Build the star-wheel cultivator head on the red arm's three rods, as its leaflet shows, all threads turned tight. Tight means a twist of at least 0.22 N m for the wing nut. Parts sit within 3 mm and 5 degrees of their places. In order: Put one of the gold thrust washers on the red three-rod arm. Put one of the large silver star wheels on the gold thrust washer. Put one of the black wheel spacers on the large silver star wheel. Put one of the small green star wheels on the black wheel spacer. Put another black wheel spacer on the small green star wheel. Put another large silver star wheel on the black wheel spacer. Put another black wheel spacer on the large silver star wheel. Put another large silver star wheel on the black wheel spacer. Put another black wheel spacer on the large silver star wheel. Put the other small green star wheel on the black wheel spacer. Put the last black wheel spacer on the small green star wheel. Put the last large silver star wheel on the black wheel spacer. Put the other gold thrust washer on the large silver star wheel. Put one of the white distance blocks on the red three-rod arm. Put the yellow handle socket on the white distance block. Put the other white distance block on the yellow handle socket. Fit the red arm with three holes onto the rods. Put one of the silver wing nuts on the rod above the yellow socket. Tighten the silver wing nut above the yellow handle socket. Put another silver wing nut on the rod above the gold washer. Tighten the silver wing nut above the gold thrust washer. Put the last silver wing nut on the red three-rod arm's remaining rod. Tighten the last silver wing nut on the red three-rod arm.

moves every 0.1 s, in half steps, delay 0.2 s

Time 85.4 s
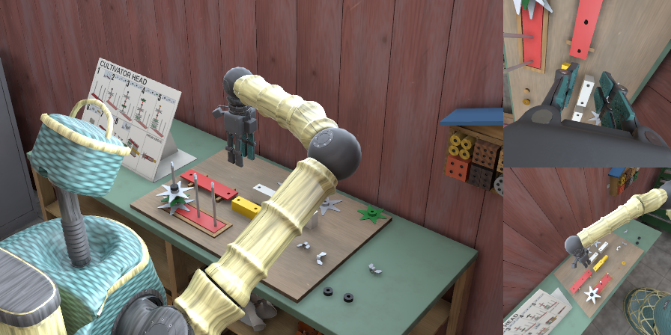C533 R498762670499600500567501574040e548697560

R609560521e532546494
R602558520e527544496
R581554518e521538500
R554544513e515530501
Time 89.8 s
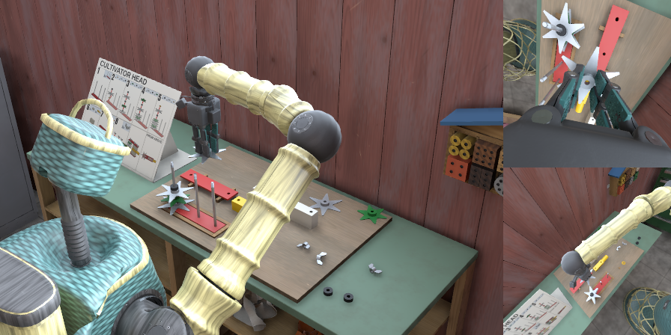C533 R462746662500600500567500574021e532683565

R421514483e464490522
R449524489e480500517
R478518495
hold
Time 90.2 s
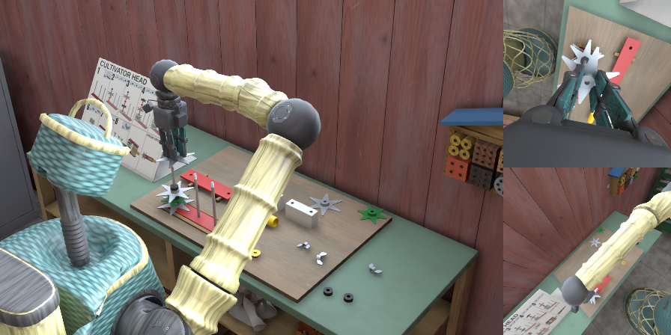C533 R443749658500600500567500574021e524680569

hold
hold
hold
R500504500
R500508500
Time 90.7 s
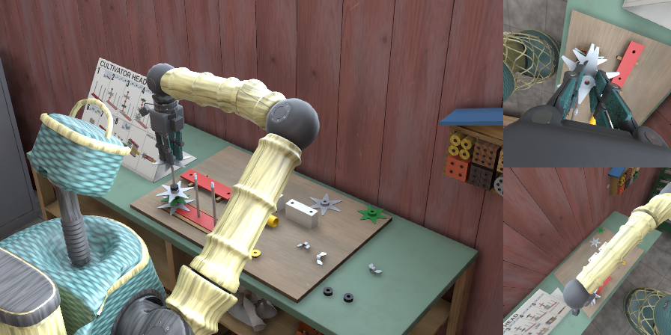C533 R443750658500600500567500574021e524681570

R500510500
R500510500
R500510500
R498510499
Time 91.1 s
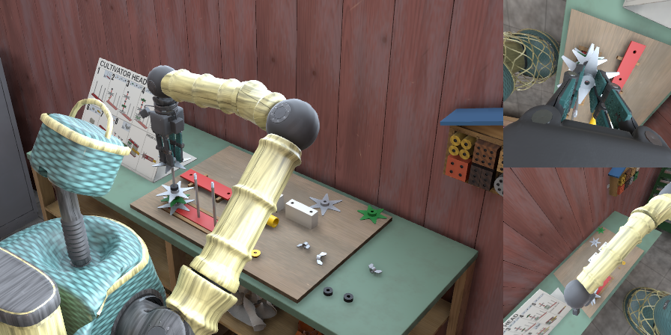C533 R443752658500600500567500574021e524681570

R498510499
R500510500
R500510500
R500510500
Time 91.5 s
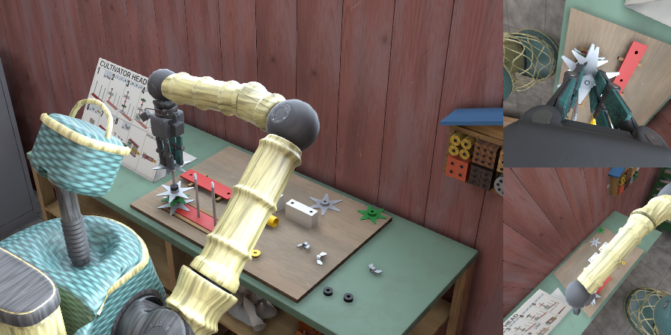C533 R443754658500600500567500574021e524682571

hold
hold
hold
R498522499500500500510e505512507
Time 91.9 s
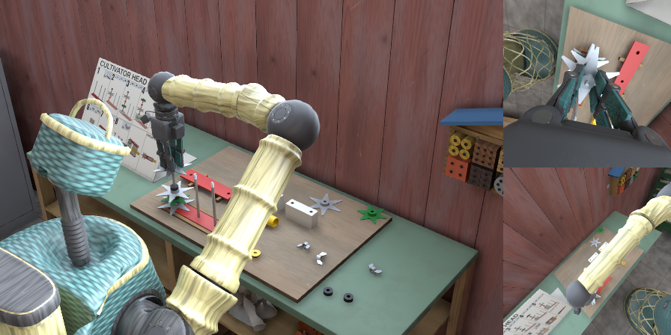C533 R443756658500600500567500574021e524682571

R498546499e507520513
R500558500e506522514
R500556500e504520514
R500546500e502516513
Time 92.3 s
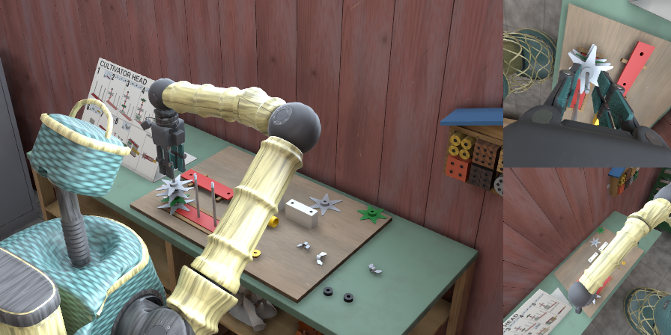C533 R443764658500600500567500574031e525685573

R500530500501500498507e502510508
R500514500e503506504
Re502502501
R500500500
